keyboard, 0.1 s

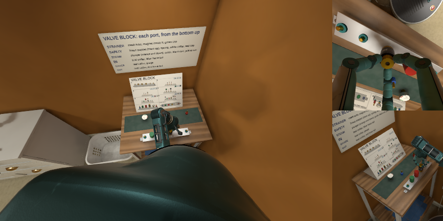R 29 738 313, 0 100 0, -99 0 -13, 27, tips 0 -22 152, 19 11 151, -18 11 152. Base. Head 20 57. Camera 844, 0 84 54, 100 0 0

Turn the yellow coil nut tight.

> q12 z5 index 1 1 0
